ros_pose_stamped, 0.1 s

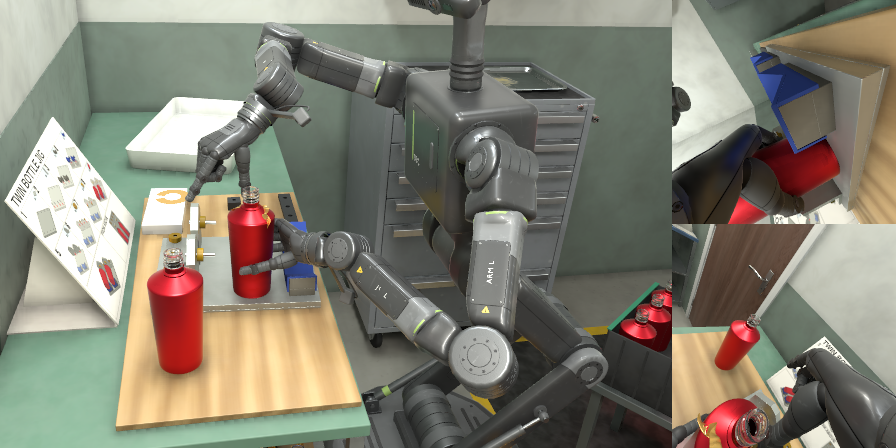R 503 77 238, 19 10 -98, 86 47 21, 72, tips 15 -12 123, 15 106 124, 6 44 74, -9 40 66, -21 39 60. L 452 75 97, 95 -13 -30, 14 99 3, 71, tips 14 -4 125, 22 -93 128, 5 -87 126, -13 -90 121, -28 -103 102. Base. Camera 554 1194 762, -21 -86 -46, -98 21 5
right_pose: {position: {x: 0.5025, y: 0.0768, z: 0.2383}, orientation: {x: 0.506, y: 0.856, z: 0.090, w: 0.055}}
right_gripper: {position: 0.0720}
right_thumb: {thumb_x: 0.0150, thumb_y: -0.0123, thumb_z: 0.1230}
right_index: {index_x: 0.0148, index_y: 0.1059, index_z: 0.1236}
right_middle: {middle_x: 0.0064, middle_y: 0.0436, middle_z: 0.0740}
right_ring: {ring_x: -0.0094, ring_y: 0.0405, ring_z: 0.0658}
right_little: {little_x: -0.0209, little_y: 0.0391, little_z: 0.0599}
left_pose: {position: {x: 0.4517, y: 0.0748, z: 0.0968}, orientation: {x: 0.065, y: 0.804, z: -0.031, w: 0.590}}
left_gripper: {position: 0.0707}
left_thumb: {thumb_x: 0.0140, thumb_y: -0.0042, thumb_z: 0.1253}
left_index: {index_x: 0.0218, index_y: -0.0929, index_z: 0.1277}
left_middle: {middle_x: 0.0050, middle_y: -0.0869, middle_z: 0.1261}
left_ring: {ring_x: -0.0126, ring_y: -0.0898, ring_z: 0.1214}
left_little: {little_x: -0.0275, little_y: -0.1032, little_z: 0.1024}
base: {forward: 0.0000, left: 0.0000, turn_left: 0.000}

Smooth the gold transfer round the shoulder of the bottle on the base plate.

right_pose: {position: {x: 0.4986, y: 0.0771, z: 0.2362}, orientation: {x: 0.506, y: 0.856, z: 0.090, w: 0.055}}
right_gripper: {position: 0.0722}
right_thumb: {thumb_x: 0.0152, thumb_y: -0.0118, thumb_z: 0.1230}
right_index: {index_x: 0.0149, index_y: 0.1055, index_z: 0.1240}
right_middle: {middle_x: 0.0064, middle_y: 0.0435, middle_z: 0.0740}
right_ring: {ring_x: -0.0095, ring_y: 0.0406, ring_z: 0.0657}
right_little: {little_x: -0.0207, little_y: 0.0391, little_z: 0.0600}
left_pose: {position: {x: 0.4517, y: 0.0747, z: 0.0976}, orientation: {x: 0.066, y: 0.804, z: -0.031, w: 0.590}}
left_gripper: {position: 0.0557}
left_thumb: {thumb_x: 0.0140, thumb_y: -0.0542, thumb_z: 0.1163}
left_index: {index_x: 0.0209, index_y: -0.0649, index_z: 0.1277}
left_middle: {middle_x: 0.0050, middle_y: -0.0648, middle_z: 0.1202}
left_ring: {ring_x: -0.0126, ring_y: -0.0895, ring_z: 0.1214}
left_little: {little_x: -0.0287, little_y: -0.1030, little_z: 0.1030}
base: {forward: 0.0000, left: -0.0001, turn_left: 0.000}
